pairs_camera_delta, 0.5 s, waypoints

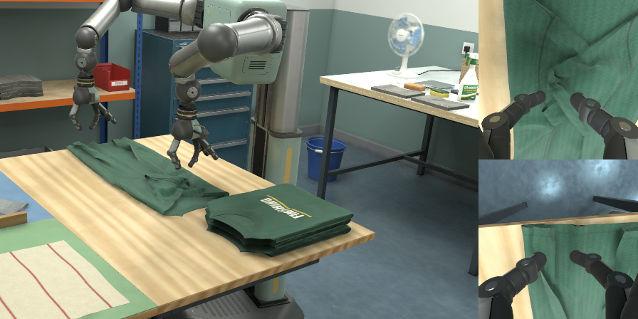R -550 -121 2255, -8 95 32, 78 -14 61, 27, tips 0 -23 145, 23 103 129, 0 21 146, -23 102 129. L -169 12 1949, -8 94 32, -77 15 -62, 28, tips 0 24 145, 23 -103 129, 0 -23 146, -23 -103 129. Base. Camera 733, 8 -94 -32

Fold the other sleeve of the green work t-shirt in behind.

R: position x=+1 y=-4 z=-2 rotation rx=+0.6 ry=+0.1 rz=-0.3 grip=-1 thumb thumb_x=+0 thumb_y=+0 thumb_z=+0 index index_x=+0 index_y=+0 index_z=+0 middle middle_x=+0 middle_y=+0 middle_z=+0 ring ring_x=+0 ring_y=+0 ring_z=+0 | L: position x=-3 y=-4 z=-3 rotation rx=+0.0 ry=+0.3 rz=+0.1 grip=+1 thumb thumb_x=+0 thumb_y=+1 thumb_z=+0 index index_x=+0 index_y=+0 index_z=+0 middle middle_x=+0 middle_y=-1 middle_z=+0 ring ring_x=+0 ring_y=+0 ring_z=+1 | base forward=+0 left=+0 turn_left=+0.0
